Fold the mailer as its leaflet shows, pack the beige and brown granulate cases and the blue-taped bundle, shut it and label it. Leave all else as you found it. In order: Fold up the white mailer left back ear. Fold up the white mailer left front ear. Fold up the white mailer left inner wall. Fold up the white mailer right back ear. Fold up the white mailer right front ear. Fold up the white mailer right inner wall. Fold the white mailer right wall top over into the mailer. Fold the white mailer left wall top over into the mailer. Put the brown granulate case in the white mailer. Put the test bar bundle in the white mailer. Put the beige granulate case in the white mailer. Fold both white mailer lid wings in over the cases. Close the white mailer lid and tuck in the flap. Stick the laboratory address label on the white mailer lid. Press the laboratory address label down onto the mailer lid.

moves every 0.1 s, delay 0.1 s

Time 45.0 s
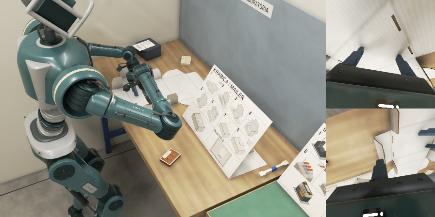C541 R489754559516595526458483589000e508711475 L477780616526596486547500588092e388724634

R466504504503500495500 L508499475496518496500
R466504504502500497500 L509500475496519496500
R466503504501500498500e491509523 L508500475496519496500
R466503504501499498500e490508524 L508500475496519496500
R467505504501499500500e488510522 L508500475496519497500
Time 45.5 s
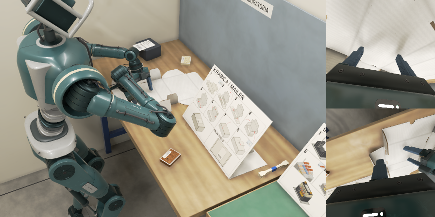C541 R470755561523593530457482589000e504717486 L481778604525593472572502570092e393725632

R467508504 L508500475496519497500
R471513504499500503500 L508500476497519496500
R476520504499500504500 L508502478497517496500
R485527503499500505500 L505506486498511498500
R495532502498500506500 L502510495
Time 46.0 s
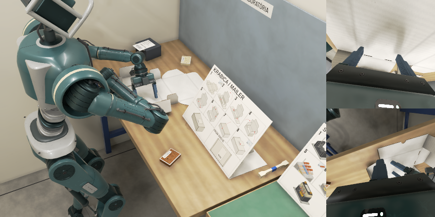C541 R454761563520593530457481588000e497724495 L485779591519589458591500541092e401727629

R501534501498499506500e498507487 L500512499
R503531501498499506500e500504488 L499512500
R503519501499500504500 L499511500
R502508500
R501502500500500501500
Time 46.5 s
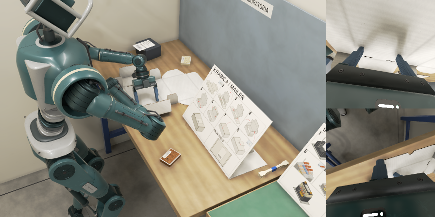C541 R454776563511596527458480589000e495727490 L486781590518588456593500538092e403728627

hold
R501499501
hold
R505500502
R509500504
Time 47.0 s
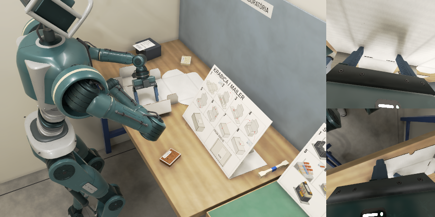C541 R454776563511596527459479589000e495728490 L486781590518588456593500538092e403728627

R512492505499500501500
R512484505499500502500
R514481506498500503500
R519482508498500503500
R524485510499501502500 L499512500
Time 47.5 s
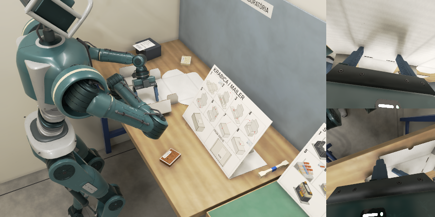C541 R458770565508596525459480589000e497725490 L486781590518588456593500538092e403728627

R527489511499501502500
R529494512498501502500e509487501
R530498511498501502500
R530504510498501501500
R527508508498500502500
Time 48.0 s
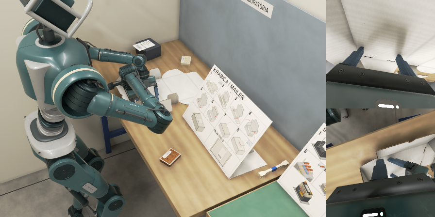C541 R469763571502597523460479589000e502718491 L486781590518588456592500538092e403728627

R522512507497500502500
R519510506
R521493508500500497500
R528474510503500492500
R537471514505500490500
